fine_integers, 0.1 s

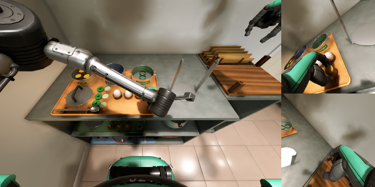R 557 -447 1099, 0 0 -100, 97 26 0, 29, tips 15 16 124, 15 77 125, 6 43 74, -10 40 66, -22 39 59. L 413 -53 846, 7 1 -100, -98 -16 -8, 29, tips 15 -25 124, 24 -69 125, 6 -69 125, -10 -40 65, -21 -39 59. Base. Head 0 42. Camera 157 0 1245, 62 0 -79, 0 -100 0
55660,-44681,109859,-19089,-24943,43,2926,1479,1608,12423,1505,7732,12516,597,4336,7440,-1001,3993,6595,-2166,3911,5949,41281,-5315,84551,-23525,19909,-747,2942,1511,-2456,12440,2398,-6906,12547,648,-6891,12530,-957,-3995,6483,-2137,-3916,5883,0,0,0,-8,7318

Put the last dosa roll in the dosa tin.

55647,-44672,109894,-19092,-24945,39,2927,1463,1612,12444,1494,7749,12517,594,4337,7474,-1007,4006,6551,-2107,3906,5888,41307,-5229,87314,-23523,19908,-756,1392,1517,-3076,12361,2315,-6578,12460,648,-6591,12430,-957,-3995,6183,-2037,-3916,5583,2,-1,-1,-16,7314
